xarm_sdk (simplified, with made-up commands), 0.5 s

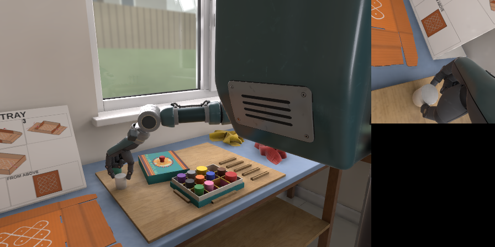R 587 89 53, 0 2 -100, 71 70 1, 23, tips 15 20 124, 15 72 126, 6 43 74, -10 40 66, -21 39 60. Base. Camera -124 330 422, 78 -56 -26, -58 -81 -1
arm.set_servo_cartesian([586.6, 88.7, 52.9, 179.5, -0.8, 134.6])
arm.set_gripper_position(200)
arm.move_thumb(15.1, 20.3, 124.4)
arm.move_index(15.3, 72.3, 125.6)
arm.move_middle(6.3, 43.4, 74.0)
arm.move_ring(-9.7, 40.1, 65.8)
arm.move_little(-21.0, 38.9, 59.6)
base.move(0.0, 0.0, 0.0)

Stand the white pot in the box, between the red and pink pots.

arm.set_servo_cartesian([586.4, 88.9, 54.3, 179.5, -0.8, 134.6])
arm.set_gripper_position(43)
arm.move_thumb(16.1, 29.4, 122.4)
arm.move_index(16.2, 62.6, 123.9)
arm.move_middle(6.3, 43.4, 71.0)
arm.move_ring(-9.8, 40.1, 62.8)
arm.move_little(-21.0, 38.9, 57.6)
